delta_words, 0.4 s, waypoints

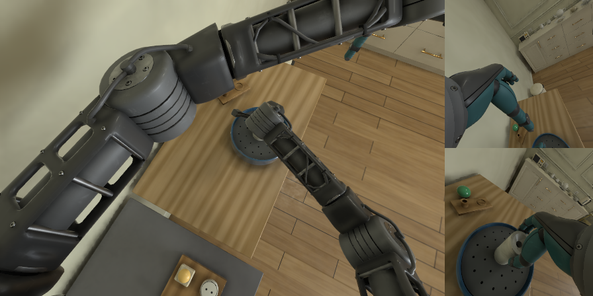R 147 684 361, 0 100 0, 52 0 85, 58, tips 15 10 124, 24 83 126, 6 83 125, -10 43 56. L 279 344 404, 4 98 18, -23 18 -96, 96, tips 15 12 123, 21 -106 124, 4 -106 125, -13 -107 122. Base. Camera 1614, 0 93 36, 100 0 0

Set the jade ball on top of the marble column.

R up 2 tipright 1 open 9t500495499i499505500m500505500r500497508 L right 0 tipaway 0 B500500500
